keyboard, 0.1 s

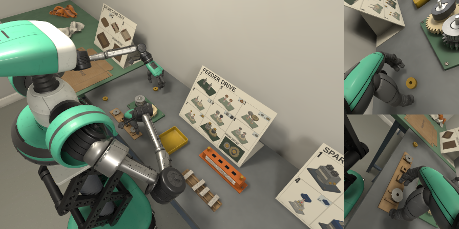R -200 887 706, 0 100 1, -64 -1 76, 66, tips 15 6 124, 23 87 125, 7 87 125, -10 40 66, -22 39 59. L -103 888 1038, 1 100 0, -77 1 64, 68, tips 15 -5 124, 24 -88 126, 6 -88 126, -10 -40 66, -22 -39 59. Base. Camera 938, 0 75 67, 100 0 0

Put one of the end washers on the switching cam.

R> f1 w3 x2 thumb 0 3 0 index 0 -1 0 middle 0 -2 0 L> x1
